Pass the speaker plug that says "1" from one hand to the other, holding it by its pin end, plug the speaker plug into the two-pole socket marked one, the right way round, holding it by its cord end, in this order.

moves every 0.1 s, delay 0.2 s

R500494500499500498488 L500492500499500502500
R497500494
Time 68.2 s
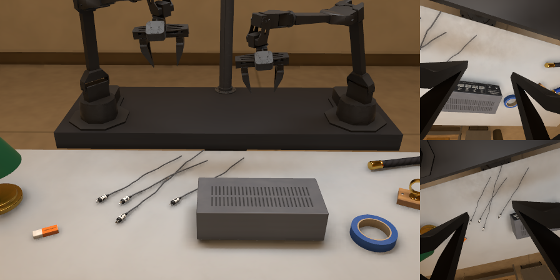C529 R468599530499600501600501498066 L538618534501600501600499497066

R492509485500501498487
R486520472501502498500
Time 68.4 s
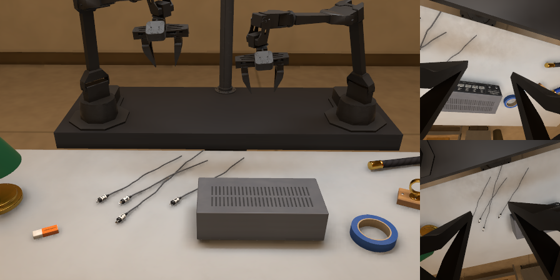C529 R468599530499600501600501498054 L538618534501600501600499497066

R482530462502504499488
R479537456503505499500
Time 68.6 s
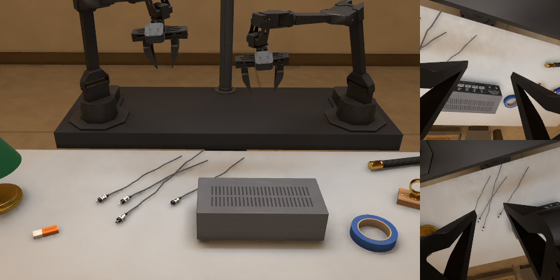C529 R468600529500600501600500498042 L538618534501600501600499497066

R477540454503505498500
R476540453504506497500
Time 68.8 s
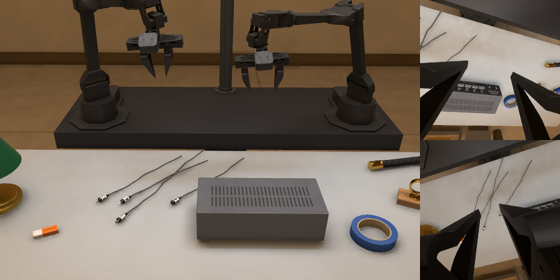C529 R464606522500600503600500496030 L538618534501600501600499497066

R475540452504506497500
R474539452504507497500
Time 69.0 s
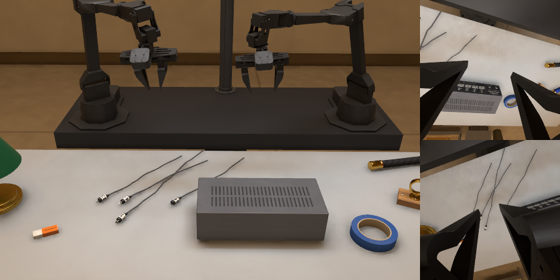C529 R461611516500600504600500494030 L538618534501600501600499497066

R474539454504507497500
R476537454504508496500
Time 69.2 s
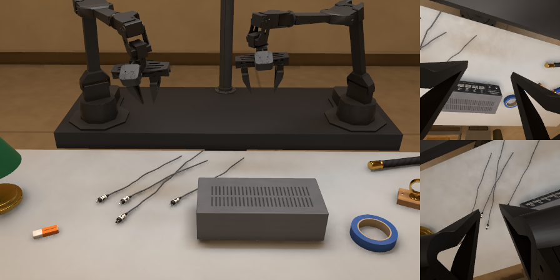C529 R456620506502600508599499490030 L538618534501600501600499497066

R478536452504508495500
R478535450503508495500
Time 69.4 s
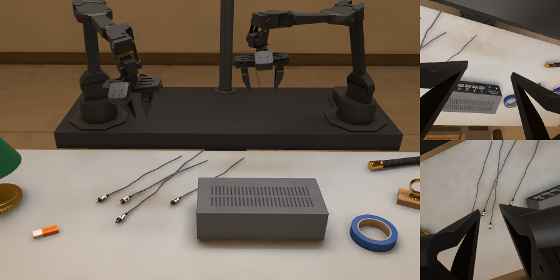C529 R452625501503599510599498487030 L538618534501600501600499497066

R477534449503508495500
R477535450503509494500
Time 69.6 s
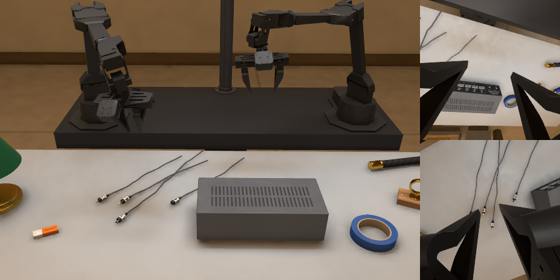C529 R447634492506599514598497482030 L538618534501600501600499497066

R476536451503510494500
R476538452503510493500
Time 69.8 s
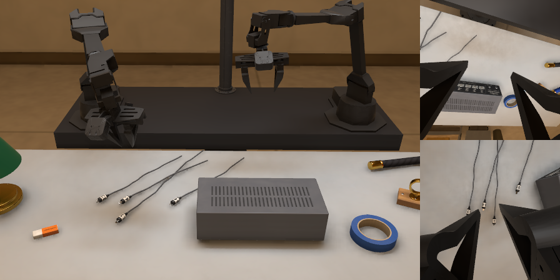C529 R443641485509598517597495477030 L538618534501600501600499497066

R478539451502510493500
R480542452503511493500
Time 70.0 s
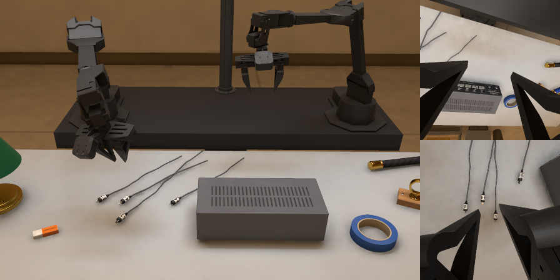C529 R439648477513597519596493471030 L538618534501600501600499497066

R482544454503512493500
R487541463502511493500
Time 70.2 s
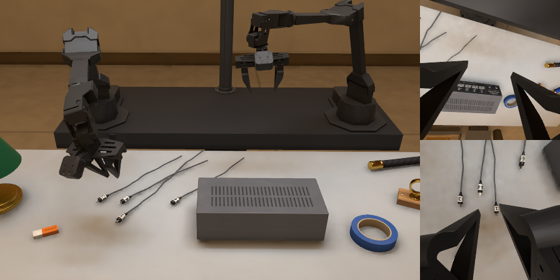C529 R436654472516597520594491467030 L538618534501600501600499497066

R494533474501510493500
R500520485
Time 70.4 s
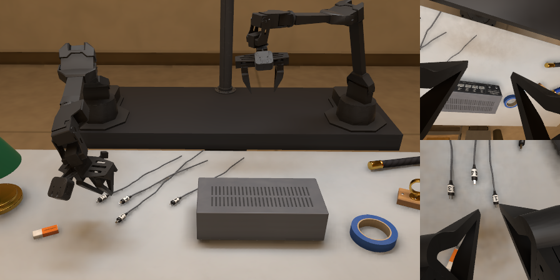C529 R432664463522595522590489459030 L538618534501600501600499497066

R504507491
hold
